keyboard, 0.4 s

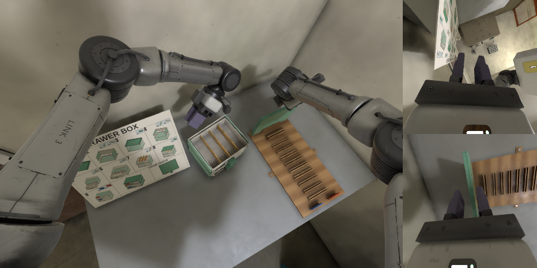R 335 597 405, 43 88 21, 44 0 -90, 28. L -30 533 286, -59 54 -60, 35 -50 -79, 24. Base. Head 17 66. Camera 815, 0 91 41, 100 0 0

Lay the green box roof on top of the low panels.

R> a1 f9 s1
